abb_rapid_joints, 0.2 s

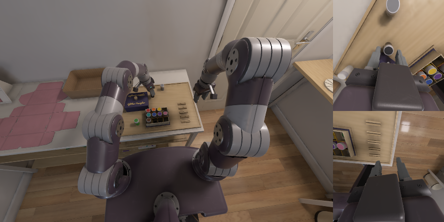R joints 11 9 23 106 1 42 -28, 404 -256 180, 1 1 -100, 28 -96 0, 44. L joints -14 54 13 62 11 43 -54, 587 24 69, 10 -16 -98, -87 -49 -1, 44. Torso joints 705. Base. Camera 10 -10 746, 51 -7 -86, -13 -99 0
T_ROB_R: MoveAbsJ [11.3,9.0,23.1,105.7,0.6,41.7,-27.8], vmax, fine, tool0;
T_ROB_R: g_MoveTo 44.0;
T_ROB_L: MoveAbsJ [-14.4,53.6,13.3,62.2,10.8,43.4,-53.8], vmax, fine, tool0;
T_ROB_L: g_MoveTo 44.1;
Set_torso [705.3];
Set_base [0.0,0.0,0.0];

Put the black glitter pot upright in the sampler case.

T_ROB_L: MoveAbsJ [-14.5,54.5,13.5,61.7,10.8,42.9,-53.8], vmax, fine, tool0;
T_ROB_L: g_MoveTo 23.1;
Set_base [0.1,0.0,0.0];
